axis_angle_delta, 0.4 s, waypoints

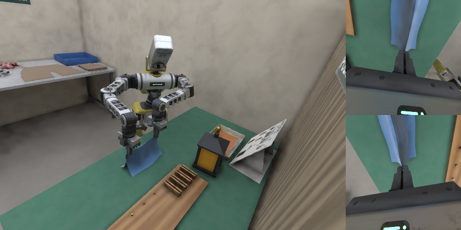R 596 -284 953, 0 1 -100, 85 52 0, 2. L 486 -108 955, 1 0 -100, -85 -52 0, 2. Base. Camera 1272 -392 1596, -78 37 -50, 36 92 13

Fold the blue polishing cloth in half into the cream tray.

right position: -1.9 0.9 4.5; rotation: -0.01 -0.02 -1.00 2.3; gripper: 0.0
left position: -1.1 1.4 4.4; rotation: 0.17 -0.01 -0.99 2.5; gripper: 0.0
base: 0.0 0.0 0.0
